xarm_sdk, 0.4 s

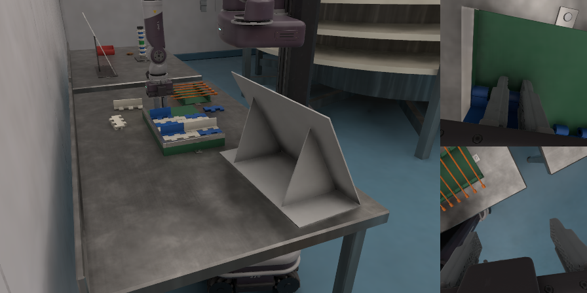R 185 -525 376, 0 0 -100, 0 -100 0, 94. L 376 40 45, -1 1 -100, -96 -29 0, 18. Base. Camera 254 1313 520, -7 -89 -44, -100 8 0
right.set_servo_cartesian([184.7, -525.2, 376.0, -179.9, 0.1, 0.0])
right.set_gripper_position(850)
left.set_servo_cartesian([376.3, 40.1, 44.8, 179.8, 0.5, -73.0])
left.set_gripper_position(160)
base.move(0.0, 0.0, 0.0)

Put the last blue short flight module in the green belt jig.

right.set_servo_cartesian([185.1, -525.3, 375.9, -179.9, 0.1, 0.0])
left.set_servo_cartesian([373.5, 44.6, 44.3, 179.8, 0.1, -73.0])
left.set_gripper_position(0)
